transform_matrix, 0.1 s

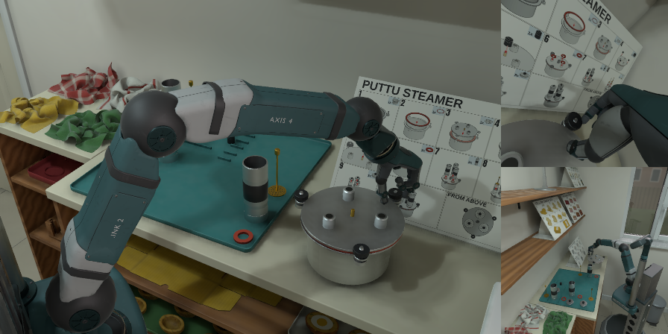R 686 -41 136, 0 0 -100, 100 -9 0, 20, tips 15 23 124, 15 72 126, 6 43 74. Base. Camera 60 -690 781, 35 75 -56, 90 -43 -2
matrix: 0.089 0.996 0.001 0.686 0.996 -0.089 0.000 -0.041 0.000 0.001 -1.000 0.136; gripper: 0.020; thumb: 0.015 0.023 0.124; index: 0.015 0.072 0.126; middle: 0.006 0.043 0.074
base: 0.000 0.000 0.000

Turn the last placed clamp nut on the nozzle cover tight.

matrix: 0.100 0.995 0.000 0.689 0.995 -0.100 0.001 -0.048 0.001 0.000 -1.000 0.136; gripper: 0.019; thumb: 0.016 0.023 0.124; index: 0.015 0.070 0.125; middle: 0.006 0.043 0.075
